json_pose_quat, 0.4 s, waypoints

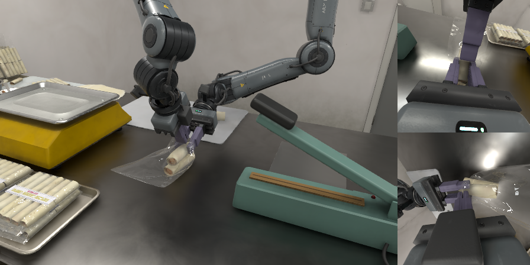R 441 -34 93, -51 6 -86, 85 -10 -51, 2. L 431 -30 63, 92 -9 -38, -9 -100 0, 24. Base. Camera 1076 210 433, -86 -27 -43, -30 95 1
{"right": {"position": [0.441, -0.034, 0.093], "rotation": [0.198, -0.719, -0.642, 0.178], "gripper": 0.002}, "left": {"position": [0.431, -0.030, 0.063], "rotation": [0.027, 0.829, -0.039, 0.557], "gripper": 0.024}, "base": [0.000, 0.000, 0.000]}

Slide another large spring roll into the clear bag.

{"right": {"position": [0.440, -0.032, 0.098], "rotation": [0.211, -0.717, -0.638, 0.188], "gripper": 0.000}, "left": {"position": [0.453, -0.029, 0.060], "rotation": [0.012, 0.829, -0.019, 0.559], "gripper": 0.023}}
